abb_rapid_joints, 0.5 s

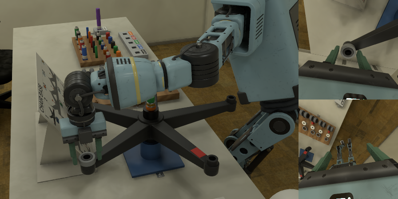R joints 140 35 -73 101 -60 115 -103, 402 -159 455, 0 0 -100, 0 -100 0, 110. L joints 110 103 -92 63 93 -85 -82, 226 802 155, -1 0 -100, -67 -75 1, 54. Torso joints 432. Base. Camera -319 1386 803, 44 -73 -52, -86 -51 0
T_ROB_R: MoveAbsJ [139.6,34.7,-73.1,101.4,-60.4,114.7,-103.4], vmax, fine, tool0;
T_ROB_R: g_MoveTo 110.0;
T_ROB_L: MoveAbsJ [109.5,102.5,-92.2,62.8,93.4,-85.3,-81.7], vmax, fine, tool0;
T_ROB_L: g_MoveTo 54.2;
Set_torso [432.3];
Set_base [0.0,0.0,0.0];

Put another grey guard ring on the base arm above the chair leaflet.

T_ROB_R: MoveAbsJ [139.4,34.8,-73.2,101.5,-60.5,114.6,-103.5], vmax, fine, tool0;
T_ROB_L: MoveAbsJ [113.6,103.1,-89.7,75.2,89.8,-90.8,-69.6], vmax, fine, tool0;
T_ROB_L: g_MoveTo 61.2;
Set_torso [433.1];
Set_base [0.0,-0.3,0.0];
